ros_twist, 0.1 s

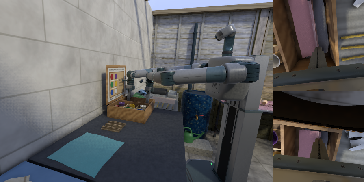R 774 -239 59, 7 -2 -100, -27 -96 0, 2. L 599 -190 59, 7 -2 -100, -27 -96 0, 2. Base. Camera 679 1031 409, 2 -98 -19, -100 -3 4

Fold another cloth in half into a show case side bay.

right_twist: {linear: {x: -0.016, y: -0.032, z: -0.034}, angular: {x: 0.00, y: 0.00, z: 0.00}}
right_gripper: {position: 0.000}
left_twist: {linear: {x: -0.009, y: -0.039, z: -0.042}, angular: {x: 0.00, y: 0.00, z: 0.00}}
left_gripper: {position: 0.000}
cmd_vel: {linear: {x: 0.000, y: 0.000}, angular: {z: 0.00}}
